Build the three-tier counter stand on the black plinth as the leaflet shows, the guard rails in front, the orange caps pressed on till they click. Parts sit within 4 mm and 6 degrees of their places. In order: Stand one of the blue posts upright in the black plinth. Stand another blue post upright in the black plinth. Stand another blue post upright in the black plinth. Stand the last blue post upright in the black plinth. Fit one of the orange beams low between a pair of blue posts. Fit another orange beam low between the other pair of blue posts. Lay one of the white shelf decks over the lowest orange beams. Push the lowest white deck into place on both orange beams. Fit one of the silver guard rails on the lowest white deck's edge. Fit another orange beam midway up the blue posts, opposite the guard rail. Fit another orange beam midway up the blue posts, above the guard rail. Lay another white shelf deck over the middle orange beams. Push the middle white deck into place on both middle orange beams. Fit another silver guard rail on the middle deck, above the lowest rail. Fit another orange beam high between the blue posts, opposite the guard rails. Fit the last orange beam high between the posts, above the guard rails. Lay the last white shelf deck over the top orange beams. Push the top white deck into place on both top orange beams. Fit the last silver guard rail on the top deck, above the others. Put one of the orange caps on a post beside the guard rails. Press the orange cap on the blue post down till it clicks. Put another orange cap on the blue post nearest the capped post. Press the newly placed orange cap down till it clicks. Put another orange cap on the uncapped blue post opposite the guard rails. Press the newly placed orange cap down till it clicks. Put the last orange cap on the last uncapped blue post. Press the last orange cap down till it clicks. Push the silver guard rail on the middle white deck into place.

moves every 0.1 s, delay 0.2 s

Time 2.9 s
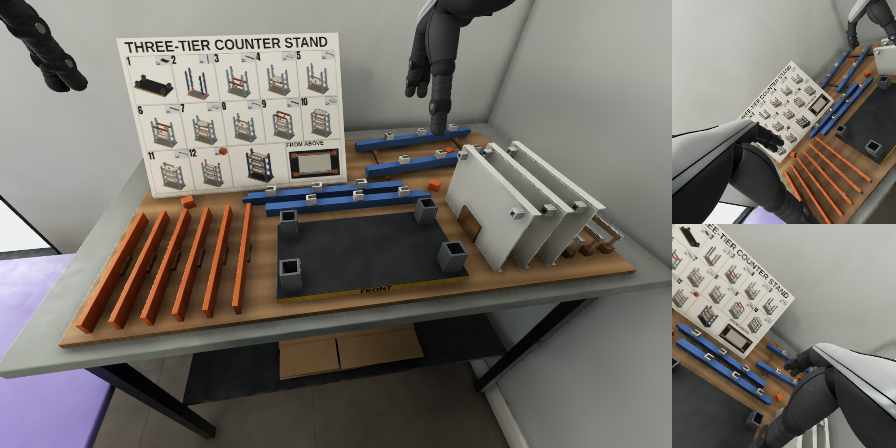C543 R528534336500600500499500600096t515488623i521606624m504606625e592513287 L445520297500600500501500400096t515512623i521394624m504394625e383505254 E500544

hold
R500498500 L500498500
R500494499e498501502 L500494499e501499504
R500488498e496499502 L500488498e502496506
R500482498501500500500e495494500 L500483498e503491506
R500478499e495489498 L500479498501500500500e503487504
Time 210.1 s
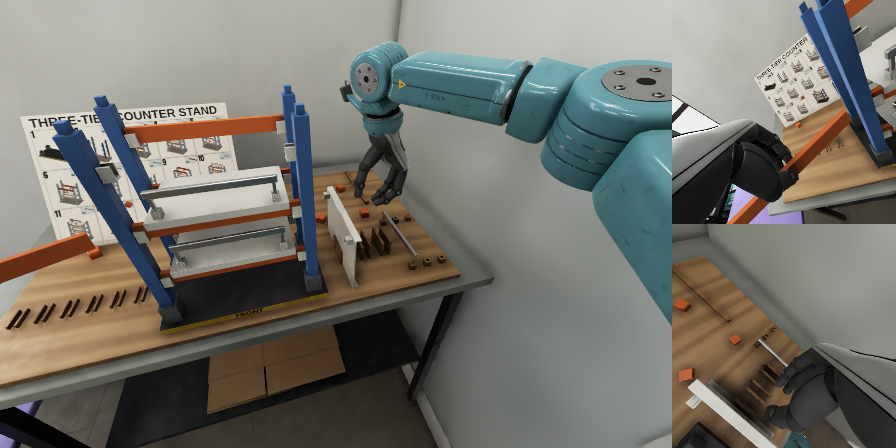C537 R517576368457589487586545525027t515525624i521568625m505568625e566525314 L408555294501600505553503415002t518460621i523442622m506443620e372525220 E484538

L556472515502519501500e520472534
L555474522501514501500e526470539
L553477527500509501500e532471542
L551479532e537474543
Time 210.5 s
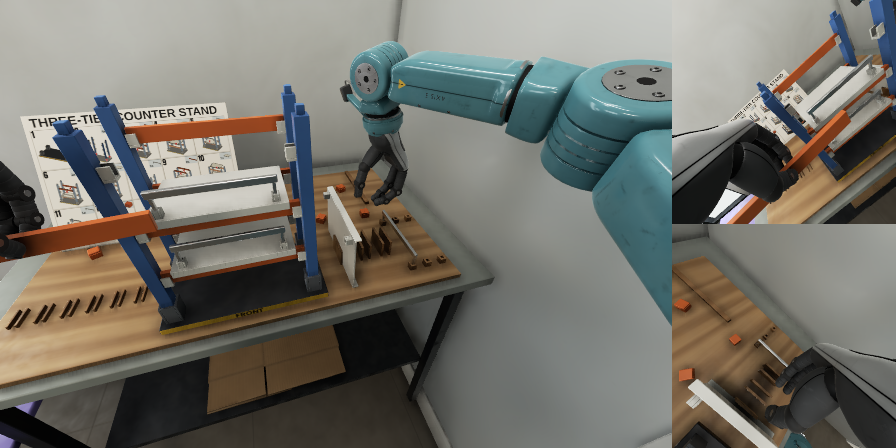C537 R517576368457589487586545525027t515525624i521568625m505568625e566525314 L432543299501600507524507403002t518460621i523442622m506443620e380514233 E484538

L547480536e540478540
L541482535e539483534
L534485532e534488527
L523490525e526493519
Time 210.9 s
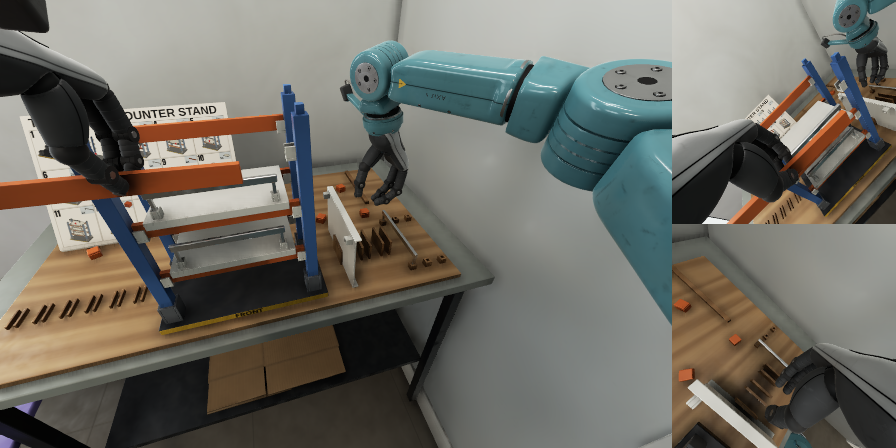C537 R517576368457589487586545525027t515525624i521568625m505568625e566525314 L450535311501600507519506402002t518460621i523442622m506443620e393506247 E484538

L513495517e515497511
L504498509501501500500
hold
hold
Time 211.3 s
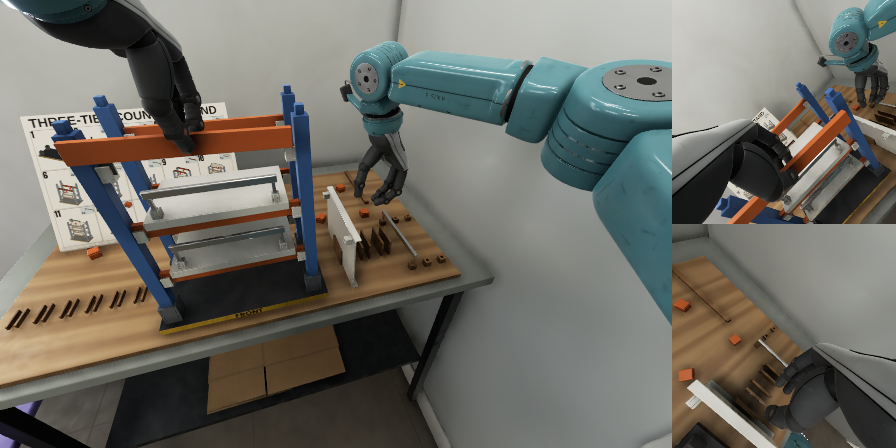C537 R517576368457589487586545525027t515525624i521568625m505568625e566525314 L461530322501600507519506402002t518460621i523442622m506443620e405502256 E484538

hold
L501500503500501499500
L502501505499502498500
L502502507498502498500
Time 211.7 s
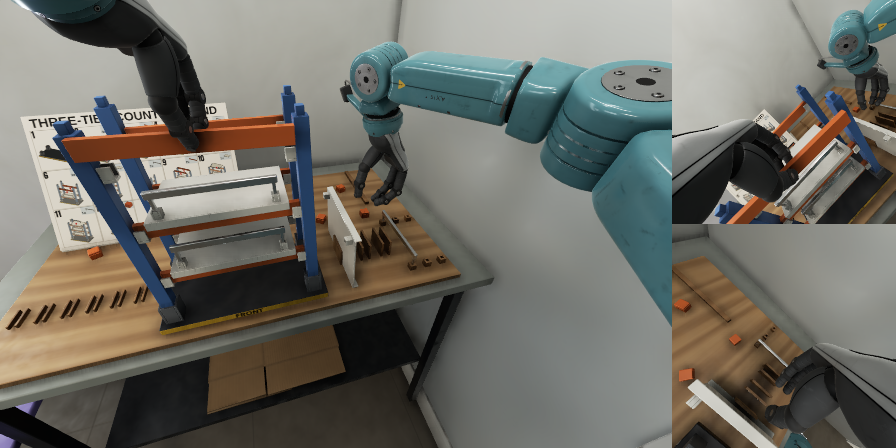C537 R517576368457589487586545525027t515525624i521568625m505568625e566525314 L461530323501600507518507402002t518460621i523442622m506443620e405502256 E484538

L502502507498503498500
L500503509499504499500
L497503509500504500500
L494502506
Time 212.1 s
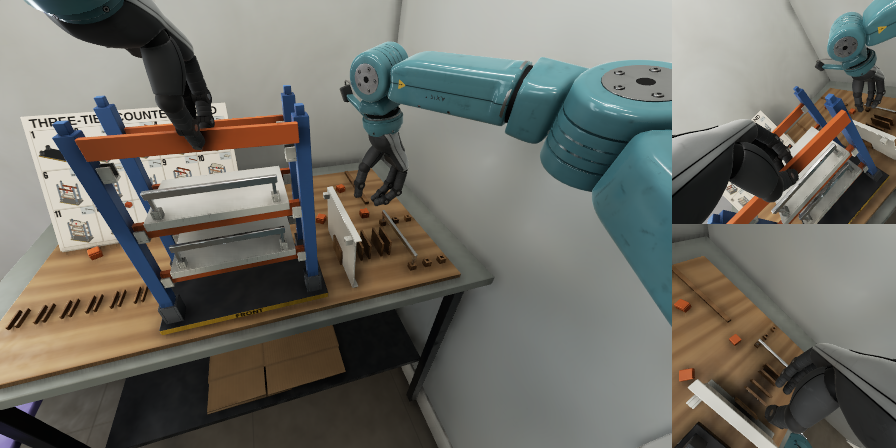C537 R517576368457589487586545525027t515525624i521568625m505568625e566525314 L462531325504600505515505401002t518460621i523442622m506443620e405504258 E484538

L493501501
L495501501500498500500
L497501503500496500500
L498502505500494500500
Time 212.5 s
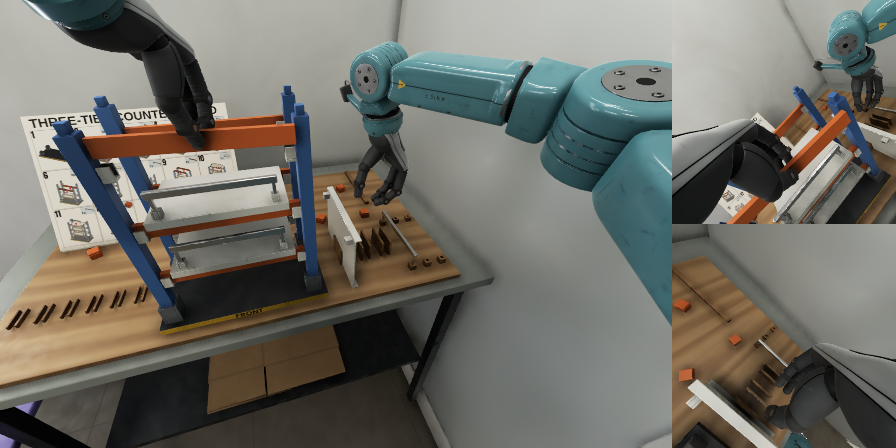C537 R517576368457589487586545525027t515525624i521568625m505568625e566525314 L460532328504600505511504401002t518460621i523442622m506443620e404506259 E484538

L499502506500493500500
L500502505
L502501502
hold
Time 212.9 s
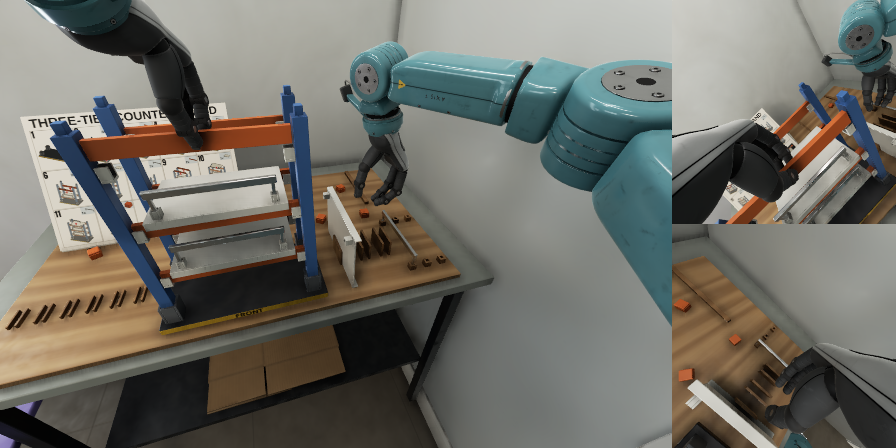C537 R517576368457589487586545525027t515525624i521568625m505568625e566525314 L459533329504600505519504402002t518460621i523442623m506443620e405505260 E484538

L500500500
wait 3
L500501501
L500503501
L500504500
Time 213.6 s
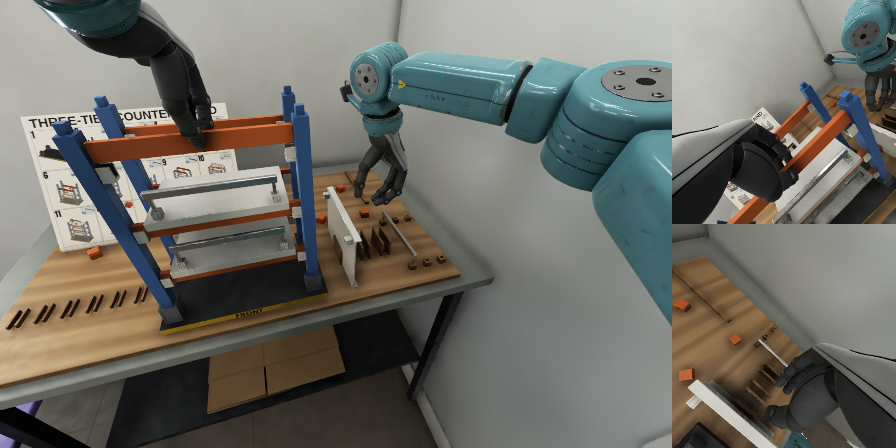C537 R517576368457589487586545525027t515525624i521568625m505568625e566525314 L459533330503600505520504402002t518460621i523442622m506443620e406505260 E484538

L500504499
L500505499
L500506500
L500507500
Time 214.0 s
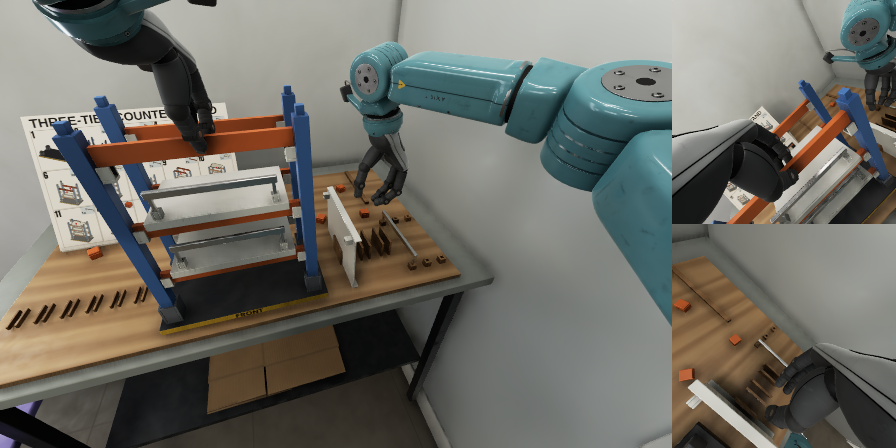C537 R517576368457589487586545525027t515525624i521568625m505568625e566525314 L459535330503600505520504402002t518460621i523442623m506443620e406506260 E484538

L500507500
L500506500
L500504500
hold
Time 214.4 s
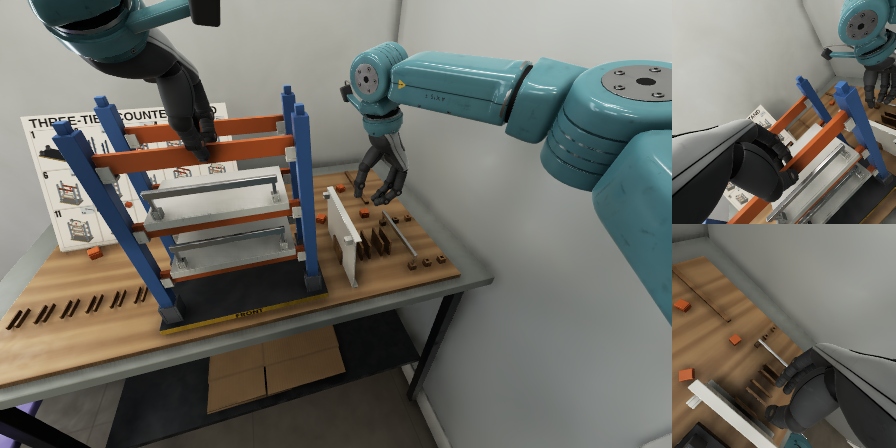C537 R517576368457589487586545525027t515525624i521568625m505568625e566525314 L459537330503600505520504402002t518460621i523442622m506443620e405507261 E484538

hold
R496500499 Lt500489496i499506498m500505498
R490500497 Lt500501500i500501500m500501500
R480500494 Li500499500m500499500
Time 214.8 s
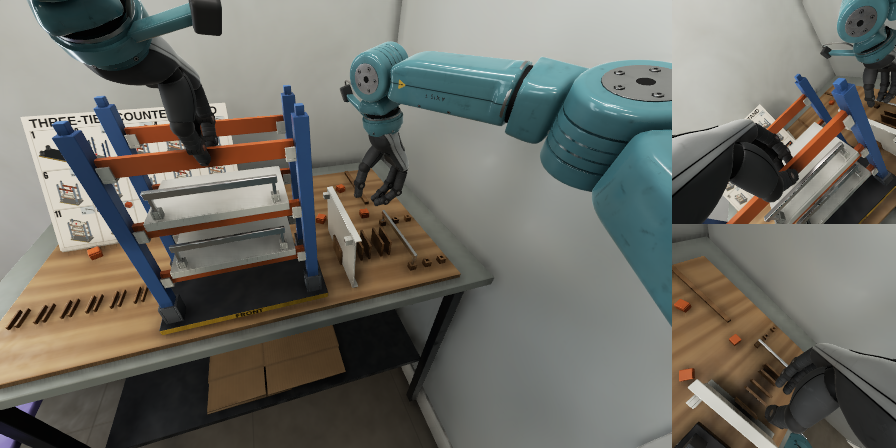C537 R516576368457589487586545525027t515525624i521568625m505568625e565525314 L459538330503600505520504402002t518460621i523442623m506443620e404508261 E484538

R474499493 L500500500t500501500i500498500m500498500
R477499493 L500495500t500501500i500498500m500498500
R485499494 L500487500t500502500i500497500m500497500e504492497
R493500497 L498477500500502502500m500498500e506488495
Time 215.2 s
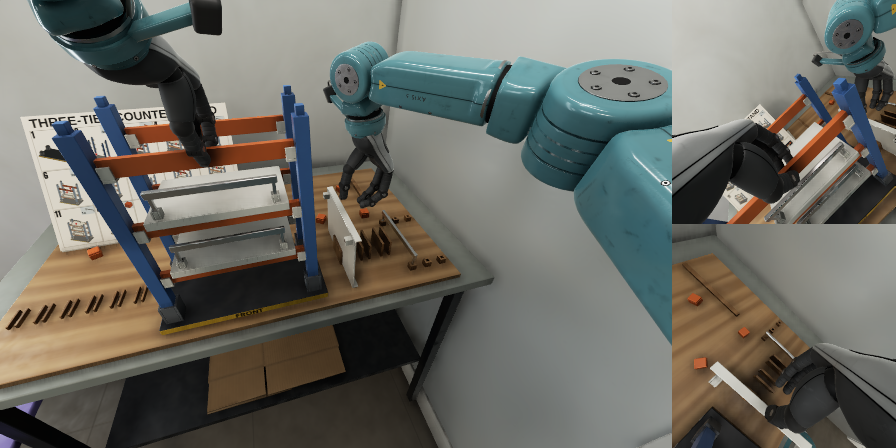C537 R508576366457589487586545525027t515525624i521568625m505568625e561525315 L459538330503600505520504402006t519462622i524440623m506441621e405508261 E484538

L492470501500503504500t500502500i500499500m500499500
R500500500 L477468501499506506500t498506501i499498501m499498502
L462469498499509508500t498508502i498497502m499496503
L450475493499513506500t497507502i498496502m499495503
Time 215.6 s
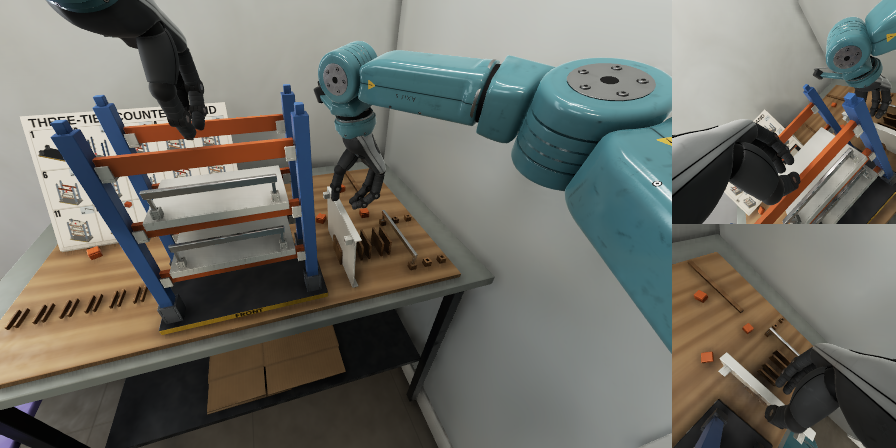C537 R506576364457589487586545525027t515525624i521568625m505568625e558525314 L456528330500600505517505401011t518465622i524438623m506439621e407504259 E484538

L445481487499517501500m499496502e467509477
L444490481499520495500t499503501e459518472
L446498475499522492500i500499500m500498501e458526471
L452512471498522493500e462529471
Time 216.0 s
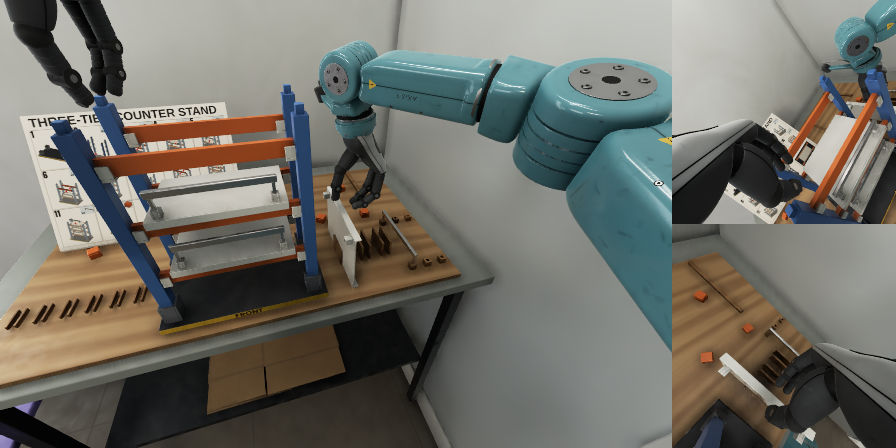C537 R506576364457589487586545525027t515525624i521568625m505568625e558525314 L435518326496600504495504400023t516472624i521434625m504434624e398504252 E484538

L460523470498521496500
L474532475498516501500
L486535481498510505500
L492527488498505505500
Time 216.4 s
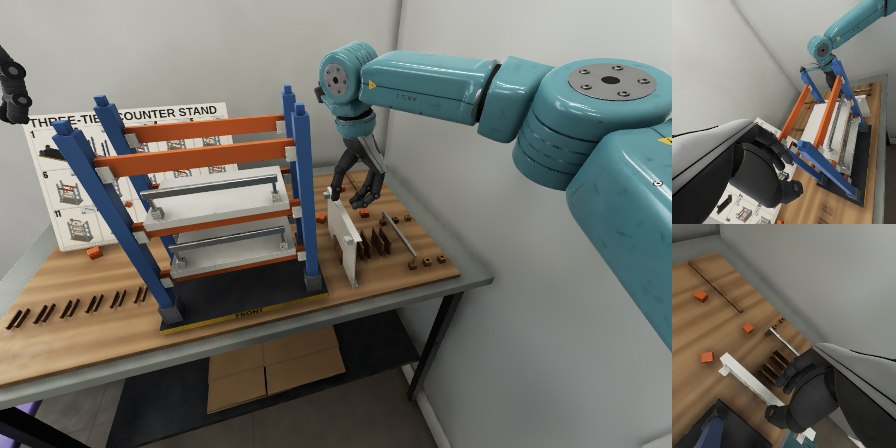C537 R506576364457589487586545525027t515525624i521568625m505568625e558525314 L417524314505600502466504406026t515474624i521433625m505433625e382516239 E484538

L493515494
L495506498
L498502499
hold
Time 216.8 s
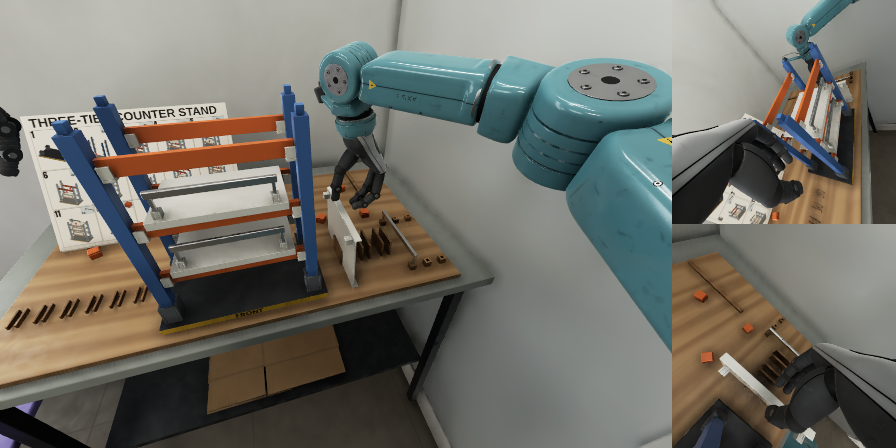C537 R506576364457589487586545525027t515525624i521568625m505568625e558525314 L413534310500600500459500409026t515474624i521433625m505433625e376523233 E484538

hold
R498504500
R497509499
R496513499
R496515499
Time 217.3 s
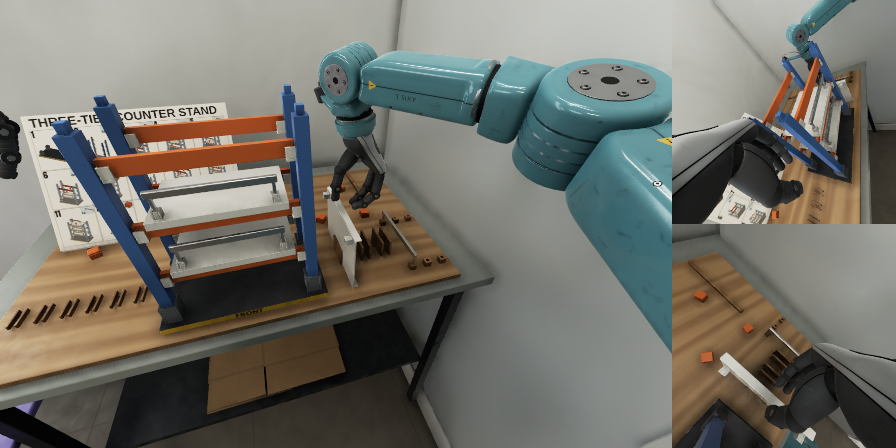C537 R505576364457589487586545525027t515525624i521568625m505568625e558525315 L413534309500600500460500409026t515474624i521433625m505433625e376524233 E484538

R495515499
R496511499
R498506499
hold
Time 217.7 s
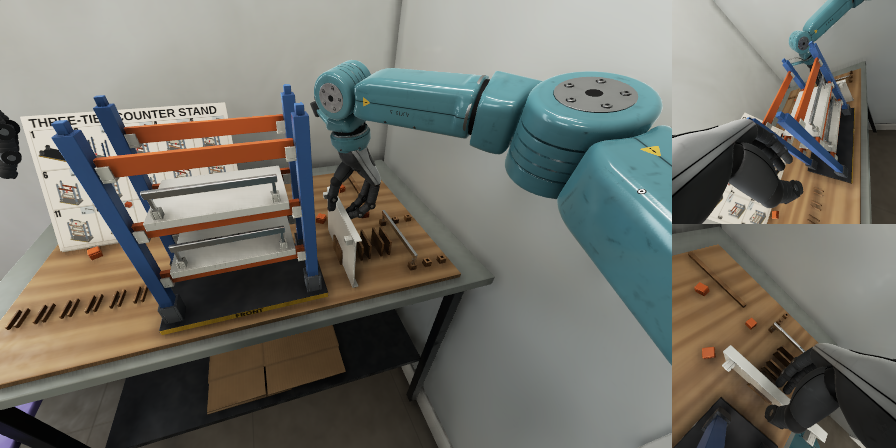C537 R504582364457589487586545525027t515525624i521568625m505568625e557528315 L413534309500600500460500409026t515474624i521433625m505433625e376524233 E484538

hold
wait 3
R501500500
hold
hold
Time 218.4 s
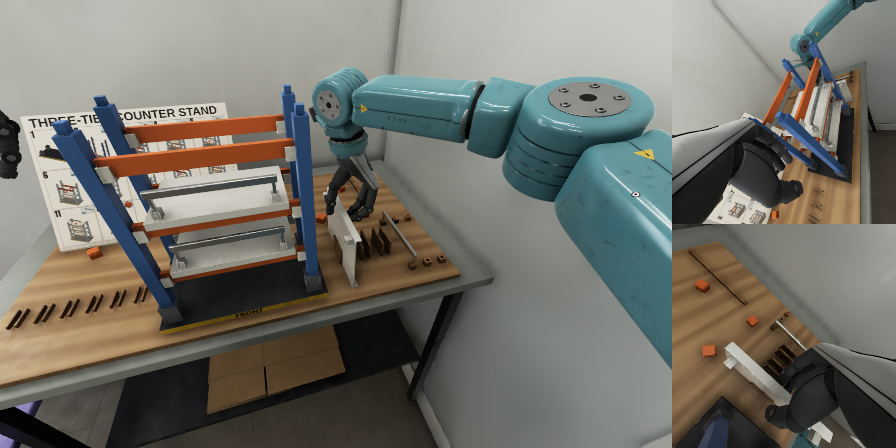C537 R503584364457589487586545525027t515525624i521568625m505568625e557528315 L413534309500600500460500409026t515474624i521433625m505433625e376524233 E484538

hold
Rt500507501i501494500m499494500
Rt502518496i501488497m500489495
Rt503523492i501488496m500489495
Rt504523491i499489496m501489495
Rt504521489i499489495m501490494
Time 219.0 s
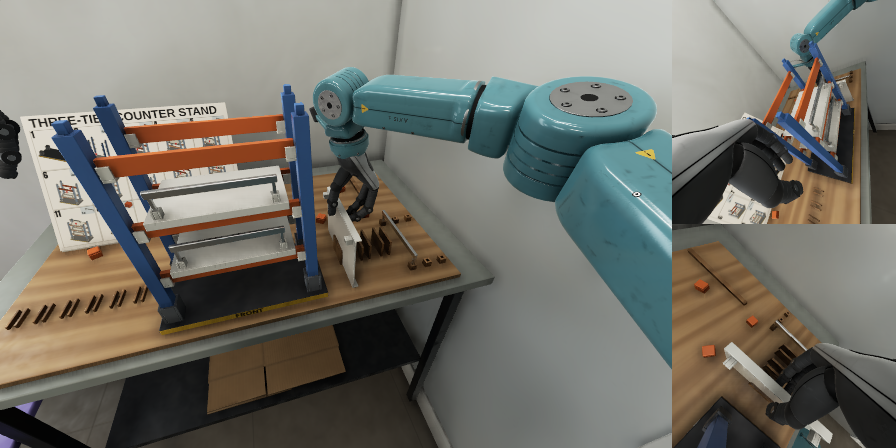C537 R503584364457589487586545525015t516532624i522562625m504562624e557528315 L413534309500600500460500409026t515474624i521433625m505433625e376524233 E484538

Rt503521488
Rm500490494
hold
hold
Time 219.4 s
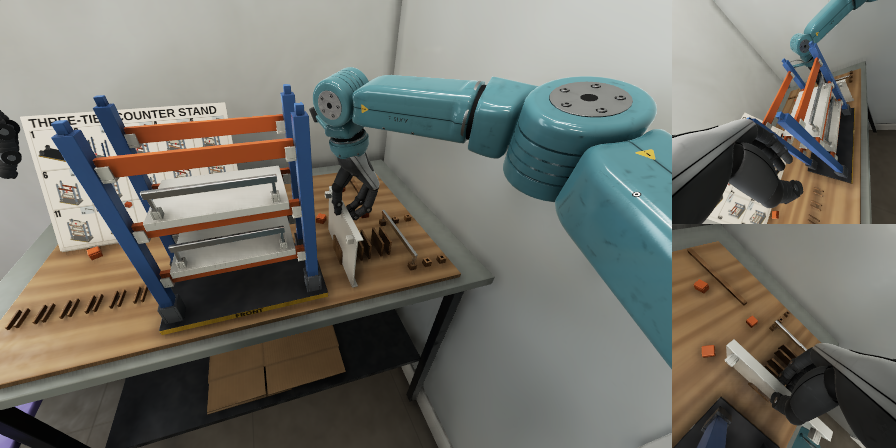C537 R503584364457589487586545525000t518542620i523557622m505558620e557528315 L413534309500600500460500409026t515474624i521433625m505433625e376524233 E484538

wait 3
R499499499
hold
hold
L500500500
hold
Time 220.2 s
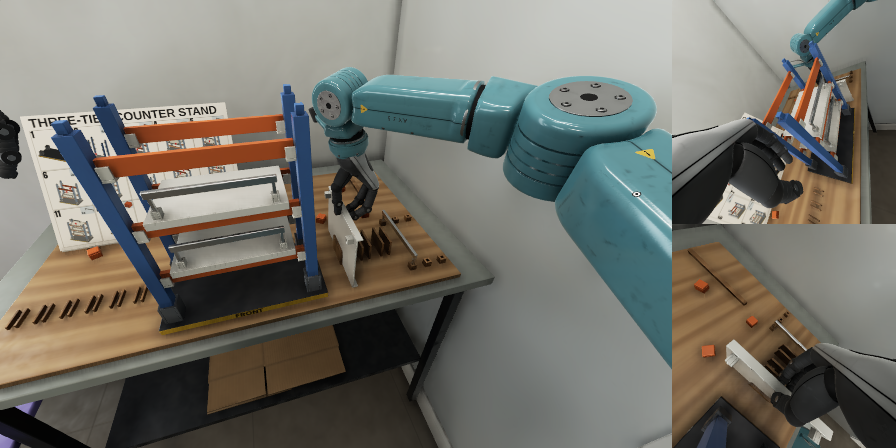C537 R503584363457589488586545525000t518542620i523557622m505558620e557528315 L413534309500600500460500409026t515474624i521433625m505433625e376524233 E484538

R500498500
R500493500
R499486500
R499479500
R499475500
R500477500
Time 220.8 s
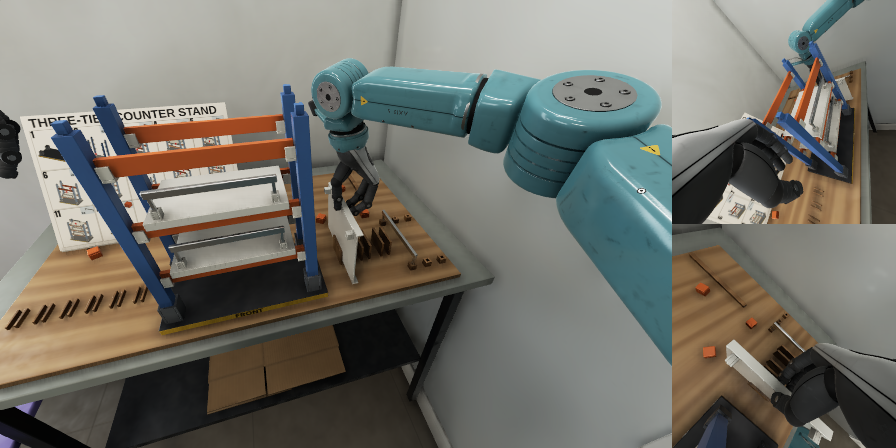C537 R503580363457589487586545525000t518542620i523557622m505558620e557527315 L413534309500600500460500409026t515474624i521433625m505433625e376524233 E484538

R499483500
R500490500
hold
R501500500
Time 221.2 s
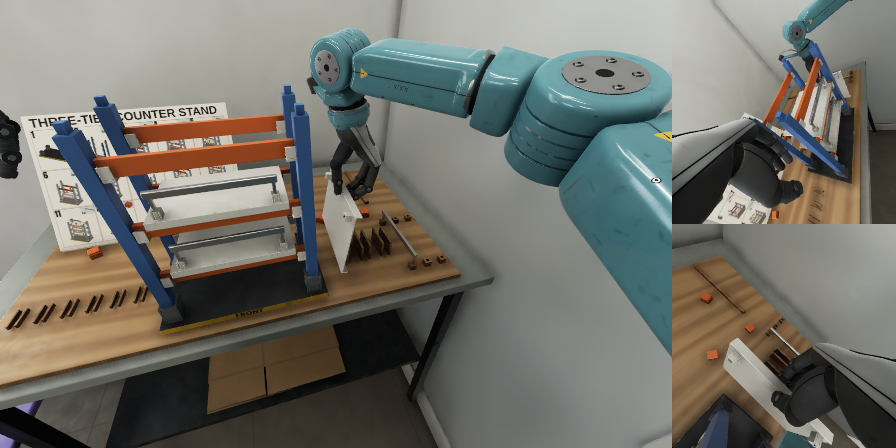C537 R503572364457589487586545525000t518543619i523557622m505557620e555523314 L413534309500600500460500409026t515474624i521433625m505433625e376524233 E484538

hold
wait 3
R501500500
hold
hold
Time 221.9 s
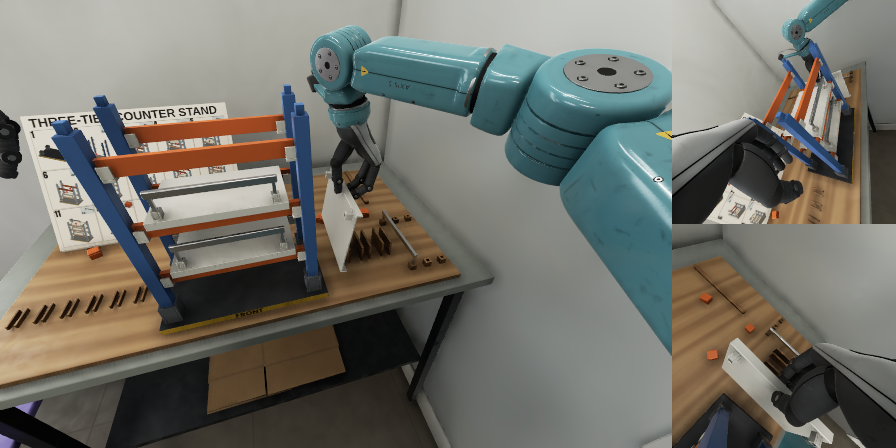C537 R503571364457589487586545525000t518543619i523557622m505557620e555523314 L413534309500600500460500409026t515474624i521433625m505433625e376524233 E484538

hold
R501496498503502501500
R502490494506505501500
R506480484510510502500
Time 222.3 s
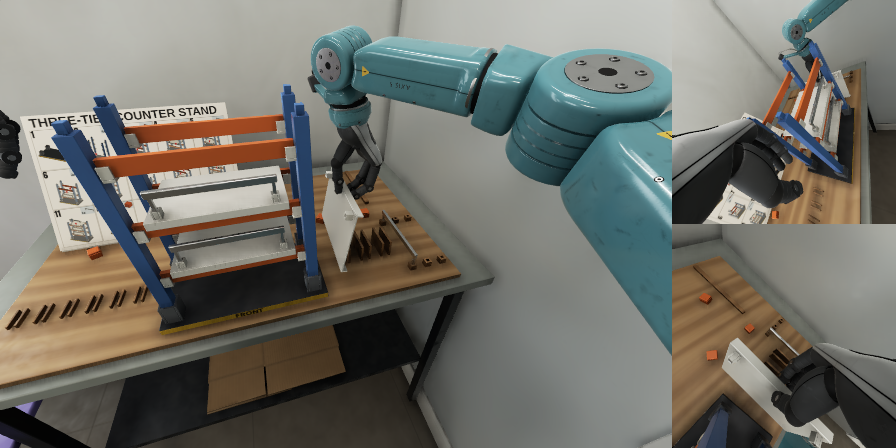C537 R503571363457589488586545525000t518543619i523557622m505557620e556523314 L413534309500600500460500409026t515474624i521433625m505433625e376524233 E484538

R509472472514514503500
R511472461518517503500e538473485
R510476454520519501500
R506482449521521499500
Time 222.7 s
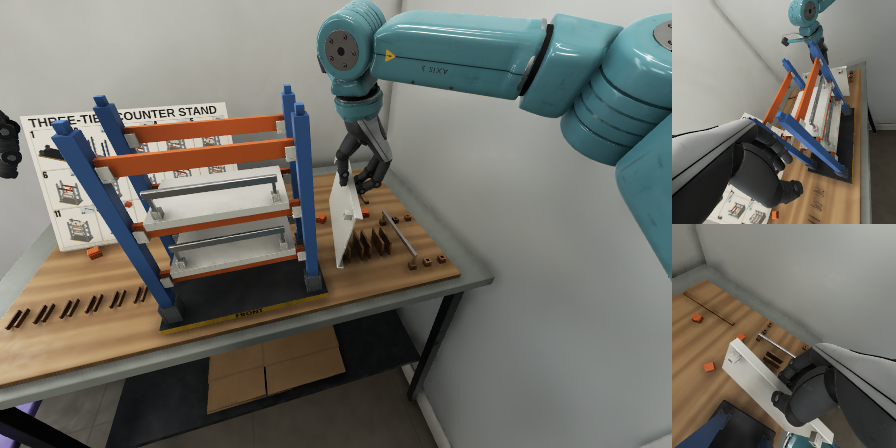C537 R506561354453587516588544517000t518543619i523557622m505557620e570514310 L413534309500600500460500409026t515474624i521433625m505433625e376524233 E484538

R500486447521522499500
R492485445518523502500e479468483
R484481444516523505500e468459475
R477475447511523511500e465463473
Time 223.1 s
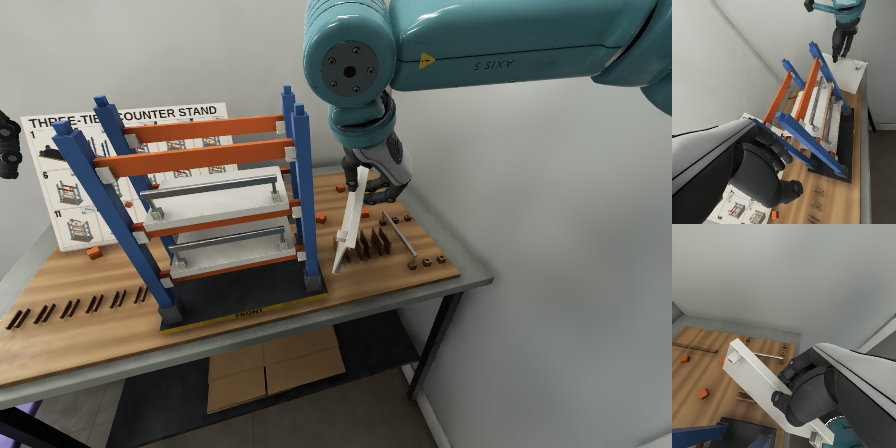C537 R508555336462578550591541504000t518543619i523557622m505557620e573506305 L413534309500600500460500409026t515474624i521433625m505433625e376524233 E484538

R472470452507523516500
R468465459504522520500
R465461464502520522500e476484481
R463457469500518522500
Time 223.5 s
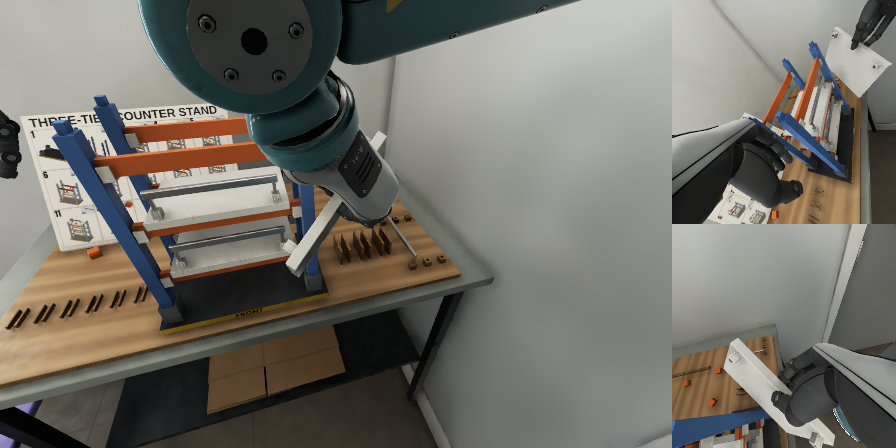C537 R497541314471561574577561480000t518543619i523557622m505556620e557489292 L413534309500600500460500409026t515474624i521433625m505433625e376524233 E484538

R463455474499516521500
R463453479498514520500
R463453483498513519500
R465456490498512517500
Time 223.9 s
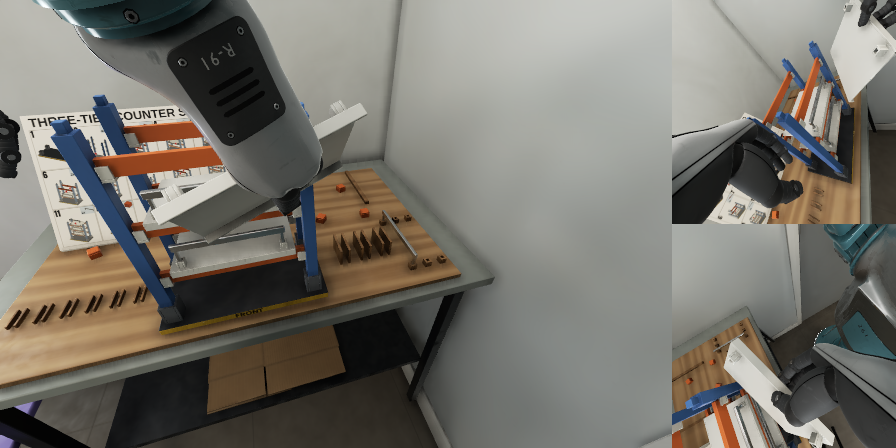C537 R484525303472554580551578465000t518543619i523557622m505557620e550485286 L413534309500600500460500409026t515474624i521433625m505433625e376524233 E484538

R468462498499511515500
R476477506501507511500
R485492512504503506500
R492507516509500504500
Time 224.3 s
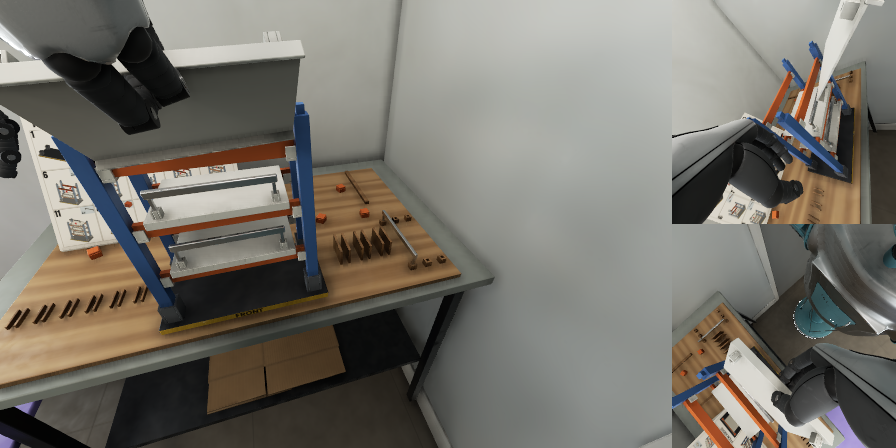C537 R470508300475550583525586456000t518543619i523557622m505556620e540482278 L413534309500600500460500409026t515474624i521433625m505433625e376524233 E484538

R495517518514500504500
R496521518517500505500e508504513
R495522517518500505500e505508516
R495522516517499505500e502510517
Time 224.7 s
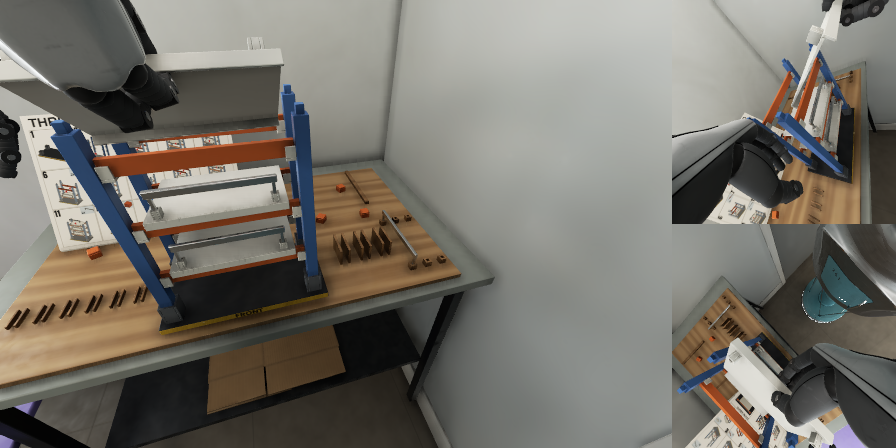C537 R466512309473532591518594472000t518543619i523557622m505557620e539483280 L413534309500600500460500409026t515474624i521433625m505433625e376524233 E484538

R496522516517500505500e500511515
R496521515517500505500e498509511
R496521515517500504500e495510510
R495520515517500504500e492513512
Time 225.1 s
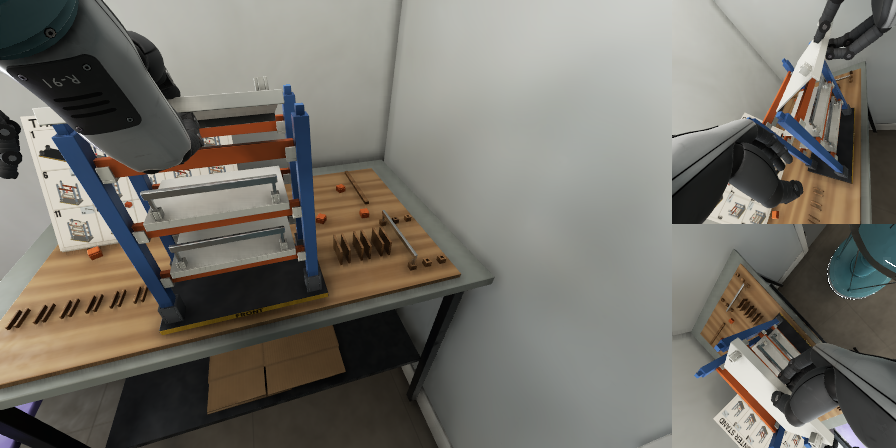C537 R464519315471510595511599493000t518543619i523557622m505557620e539486285 L413534309500600500460500409026t515474624i521433625m505433625e376524233 E484538

R496519515517500505500e491515514
R497515512514500504500e492514512
R498511507509499503500e494511508
R498505503505499501500e497506504
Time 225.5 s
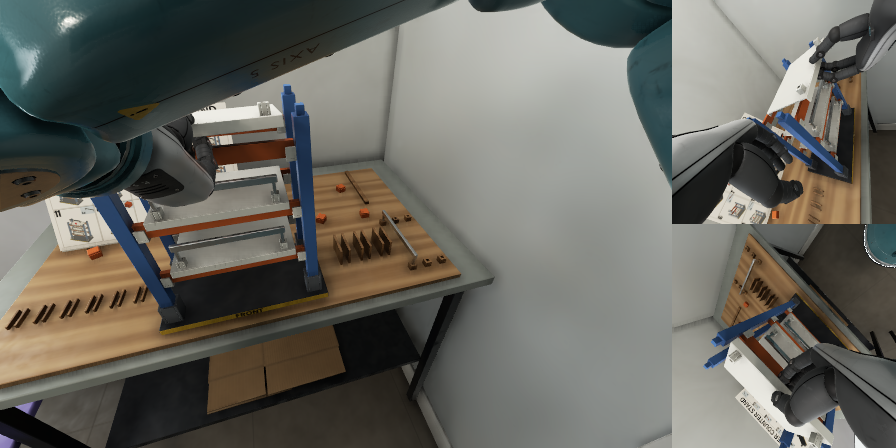C537 R462527322471483594504598519000t518543619i523557622m505557620e535493291 L413534309500600500460500409026t515474624i521433625m505433625e376524233 E484538

hold
R500499500
hold
R500501501
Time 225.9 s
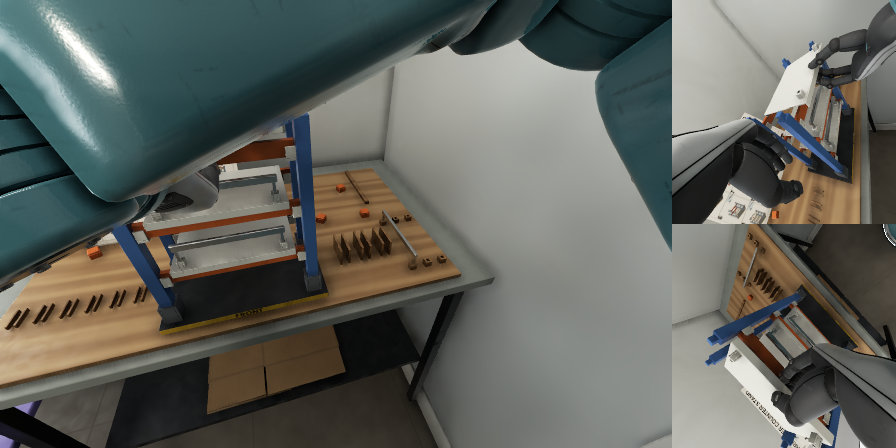C537 R461528322471478593503597524000t518543619i523557622m505557620e535494292 L413534309500600500460500409026t515474624i521433625m505433625e376524233 E484538

R500506504504498502500e501508508
R500511507509495504500e502515515
R500514509510494505500e502515514
R499514508510494504500
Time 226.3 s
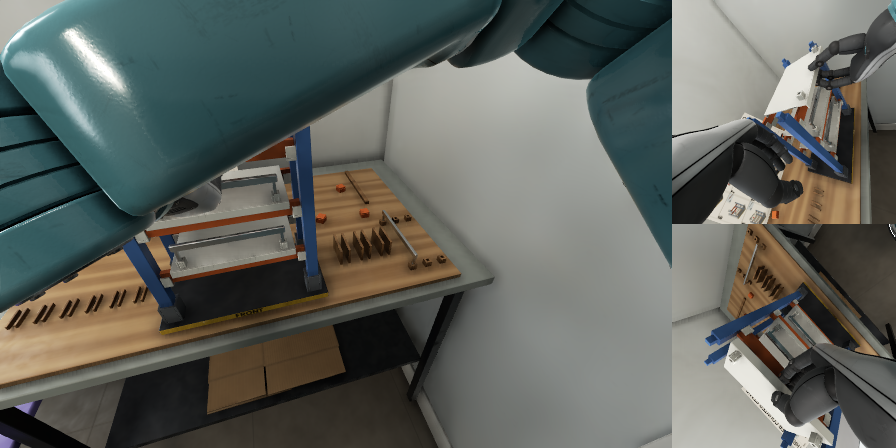C537 R461530324469474592501596527000t518543619i523557622m505557620e535496293 L413534309500600500460500409026t515474624i521433625m505433625e376524233 E484538

R499510504506496502500
R500506501
R500504500
R500503500
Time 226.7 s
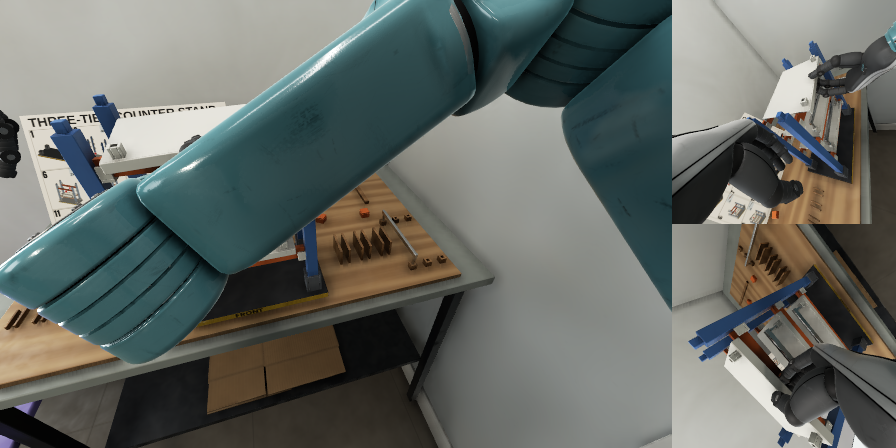C537 R461534326464463586494593537000t518543619i523557622m505557620e535500297 L413534309500600500460500409026t515474624i521433625m505433625e376524233 E484538

R500502500
hold
hold
Rt500500499i500499500m500499500
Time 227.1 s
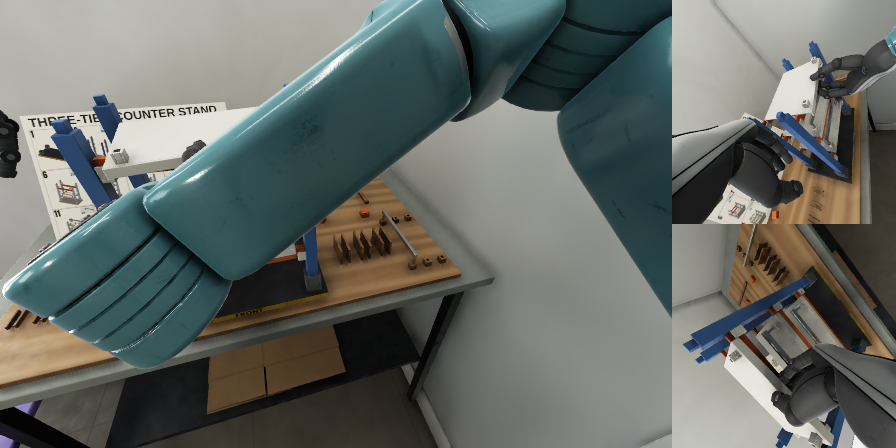C537 R461536326465463586494593537000t518543619i523557622m505557620e535501298 L413534309500600500460500409026t515474624i521433625m505433625e376524233 E484538

Rt498485503i500499500m500499500
Rt497481504m500501500
Rt497482503i500499500m500501500
Rt497480502
Rt497482501
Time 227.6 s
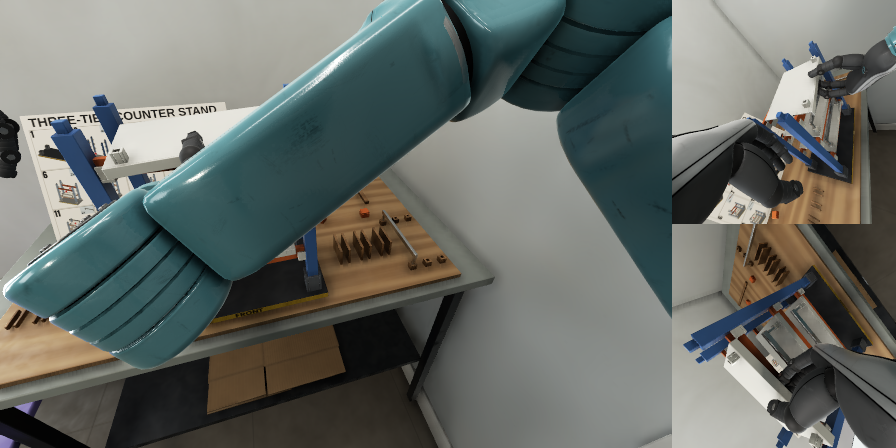C537 R461536326465463586494593537013t516528623i523557623m505556620e535501298 L413534309500600500460500409026t515474624i521433625m505433625e376524233 E484538

hold
Rt499495500
hold
hold
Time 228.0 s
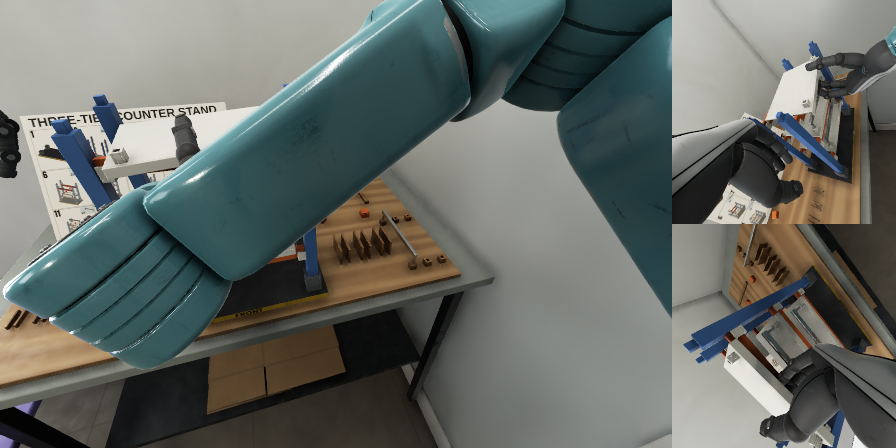C537 R461536326465463586494593537033t513509624i523557623m505557620e535501298 L413534309500600500460500409026t515474624i521433625m505433625e376524233 E484538

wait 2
R500504500
R500508500
R500511500
R500511500t500497501e497510506
R500509499t499493501e498512508
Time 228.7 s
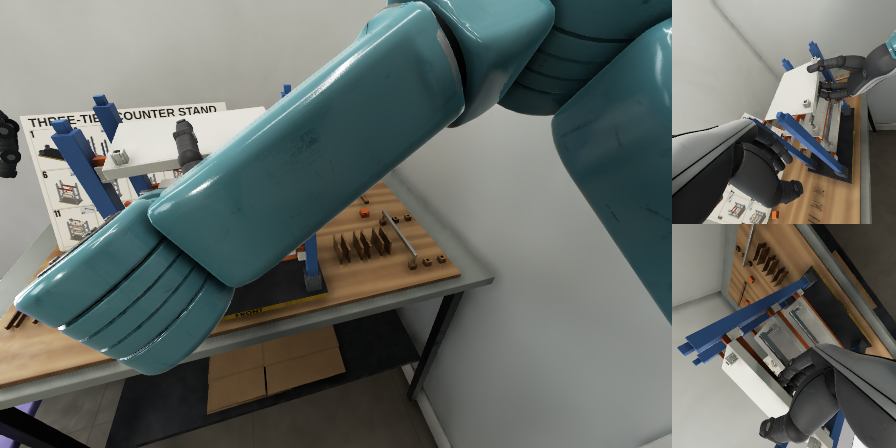C537 R461538326465463586494593537033t513509624i523557623m505557620e534502298 L413534309500600500460500409026t515474624i521433625m505433625e376524233 E484538

R501506498t499493500e499511507
R502502494t499494500e499508505
R503501490t499496500e499507504
R504499487t499497500e498508504
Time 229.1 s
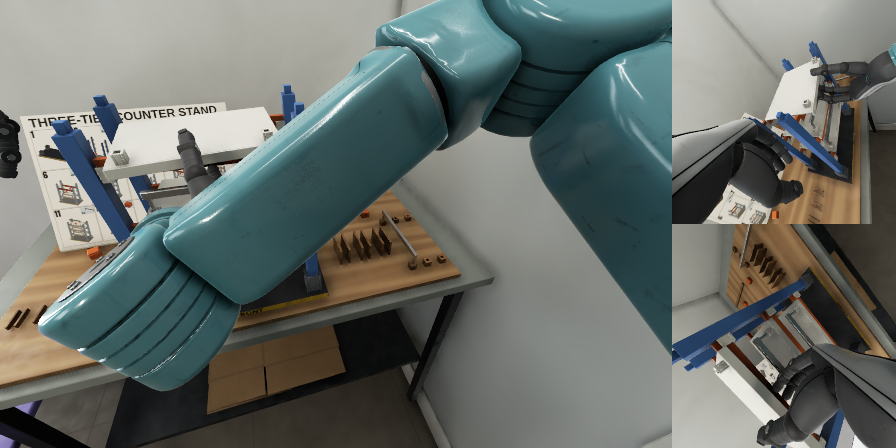C537 R461541325465463586494593537039t512503625i523557623m505557620e533506301 L413534309500600500460500409026t515474624i521433625m505433625e376524233 E484538

R504499487e497506502
R502495490
R501491494t500499500
R500487498e503488494
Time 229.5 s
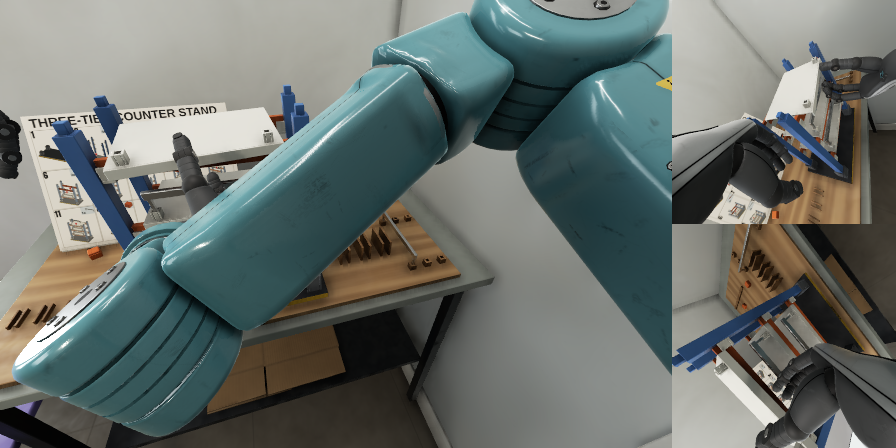C537 R463541320464463586494593537043t511499625i523557623m505557620e533509303 L413534309500600500460500409026t515474624i521433625m505433625e376524233 E484538

R499486501e504488494
R499490504e504493497
R498496506e503498500
R498499507
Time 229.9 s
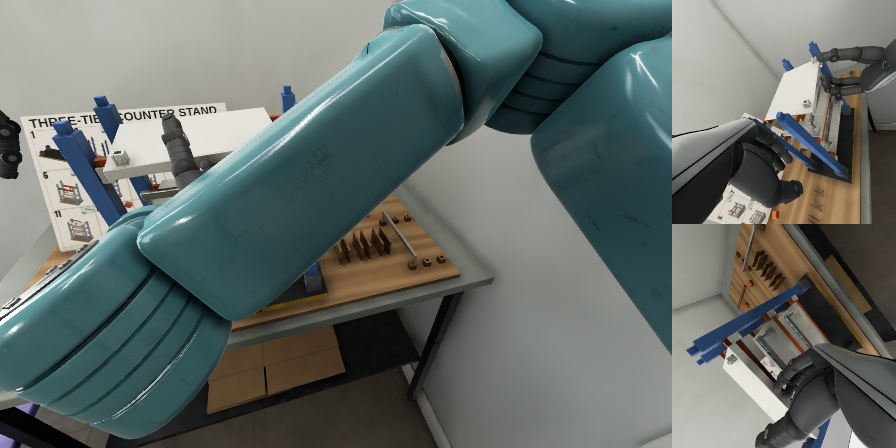C537 R462536320465463586494593537044t511498625i523557623m505557620e534506301 L413534309500600500460500409026t515474624i521433625m505433625e376524233 E484538

R499500506
R499500507
R500500507
R501500507
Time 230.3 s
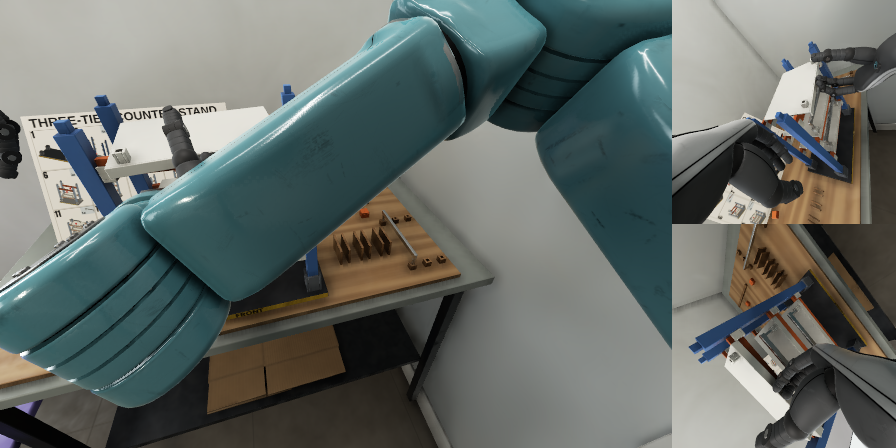C537 R462535322465463586494593537044t511498625i523556623m505557620e535505301 L413534309500600500460500409026t515474624i521433625m505433625e376524233 E484538

R501500507
R500500508
R500500507
hold
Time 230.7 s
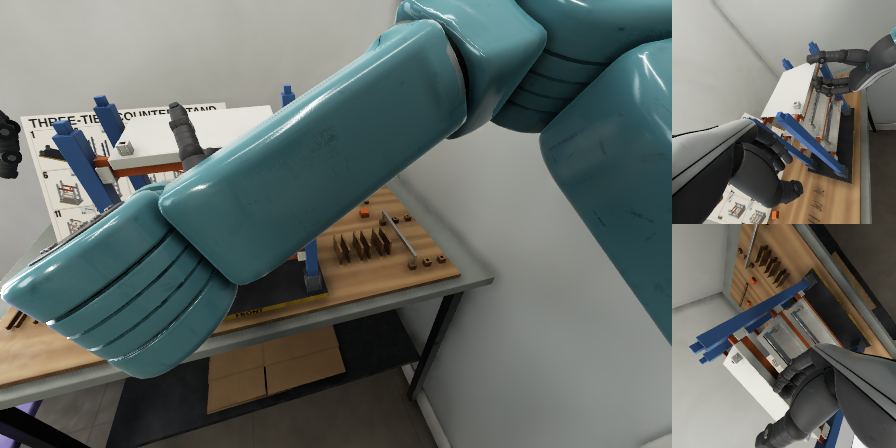C537 R462535325465463586494593537044t511498625i523556623m505557620e536506302 L413534309500600500460500409026t515474624i521433625m505433625e376524233 E484538

hold
R501500496
R502500492
R503500490
